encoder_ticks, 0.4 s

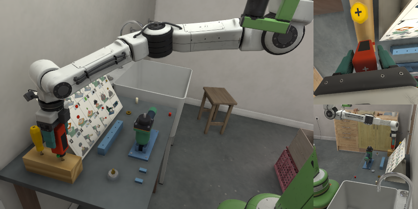R joints -9 81 -105 52 91 -72 -126, 931 320 178, 2 1 -100, 12 -99 -1, 61. Torso joints 564. Base. Camera 515 729 657, 19 -83 -52, -95 -29 11
1950,2968,859,2636,3084,1229,619,61,564,0,0,2048

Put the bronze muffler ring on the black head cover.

1965,2989,871,2667,3086,1207,631,61,564,0,0,2048
